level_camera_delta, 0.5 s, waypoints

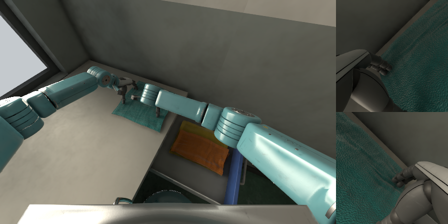R -25 533 408, 0 100 0, 43 0 90, 96, tips 15 -12 123, 21 106 124, 4 106 126. L -213 536 495, 0 100 -1, -43 -1 -90, 96, tips 15 12 123, 21 -106 124, 4 -106 125. Base. Head 0 55. Camera 1306, 0 82 57, 100 0 0

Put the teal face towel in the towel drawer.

R499504500t500500500i500500500m500500500 L500503500t500500500i500500500m501500500 B500500500 E501499
